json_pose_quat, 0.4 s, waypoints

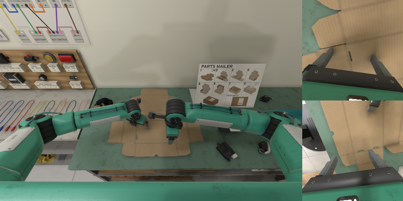R 417 -90 141, 5 0 -100, 100 -2 5, 89. L 537 81 16, 13 -5 -99, -37 -93 0, 107. Base. Head 0 50. Camera 128 -1 739, 64 0 -77, 0 -100 0
{"right": {"position": [0.417, -0.090, 0.141], "rotation": [0.019, 0.713, 0.701, 0.019], "gripper": 0.089}, "left": {"position": [0.537, 0.081, 0.016], "rotation": [0.014, 0.979, -0.188, 0.071], "gripper": 0.107}, "base": [0.000, 0.000, 0.000], "head": [0.001, 0.873]}

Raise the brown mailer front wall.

{"right": {"position": [0.413, -0.085, 0.142], "rotation": [0.020, 0.713, 0.700, 0.018]}, "left": {"position": [0.532, 0.085, -0.007], "rotation": [0.000, 0.979, -0.193, 0.065]}}
